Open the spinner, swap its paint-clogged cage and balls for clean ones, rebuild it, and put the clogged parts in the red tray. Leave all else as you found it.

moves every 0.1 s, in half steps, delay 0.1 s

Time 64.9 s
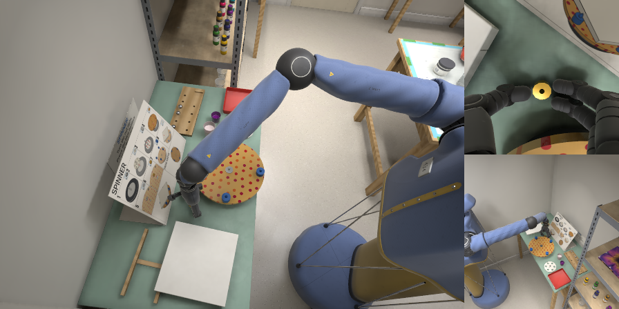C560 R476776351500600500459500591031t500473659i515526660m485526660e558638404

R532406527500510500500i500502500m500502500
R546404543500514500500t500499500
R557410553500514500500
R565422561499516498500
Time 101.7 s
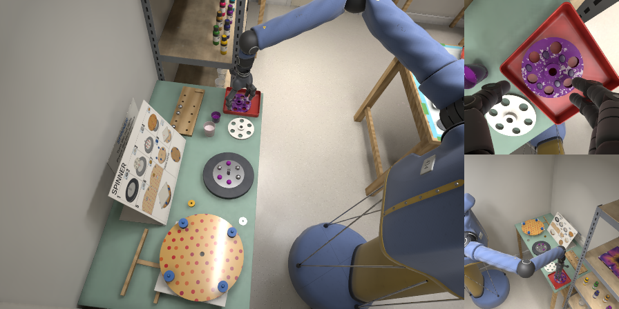C560 R525763484499600499577502564103t500435677i515559678m485560678e625633501

R491482427496492502500t500508500i500488499m500488499e481492487
R491482427496492502500t500509500i500488494m500488494e481494487
R493486426496492502500t500510500i500488489m500488489e482500489
R493486426495492502500t500509500i500487484m500487484e482502489
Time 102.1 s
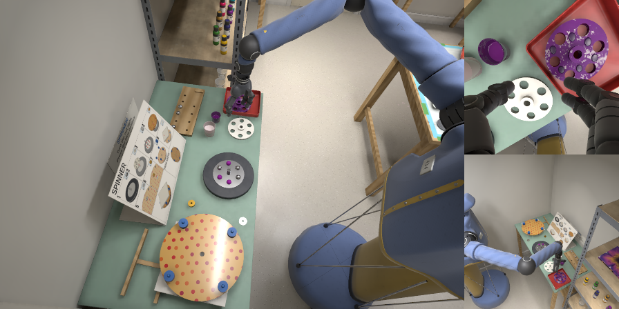C560 R523760469498600497573504568079t500443677i515544675m485544675e622631499

R493490426495492502500t500509498i500489487m500489487
R493490426495492502500t500512490i500490492m500489492
R493490426497492503500t500512486i500490498m500490498
R493490426497490503500t500512484i500494499m500494499
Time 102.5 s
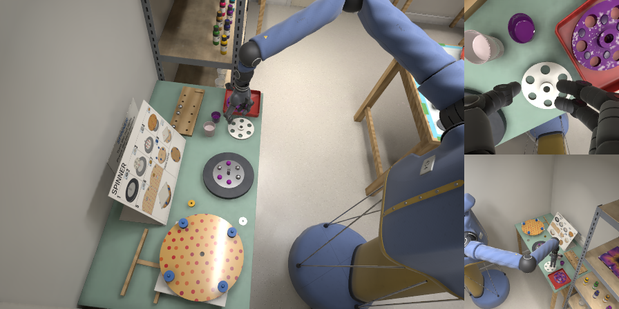C560 R521759454496600494569507572052t500456672i515530660m485530660e619630497

R492490425495490502500t500510490i500495500m500495500
R490492425495492502500t500508495i500495500m500495500
R491494427497492503500t500507499i500496500m500496500e475504483
R493494426497492503500t500506500e474502481
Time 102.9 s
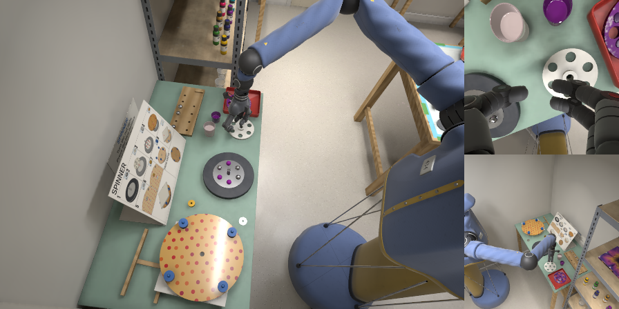C560 R519757439494599491564511576032t500469658i515523660m485523660e615630494

R493494426495492504500t500506500e473502479
R493496426495492504500t500503499i500499499m500499499e474510481
R492496425497492503500t500505498i500496498m500496498e475512483
R493500426497492503500t500500499i500499500m500499500e470514478
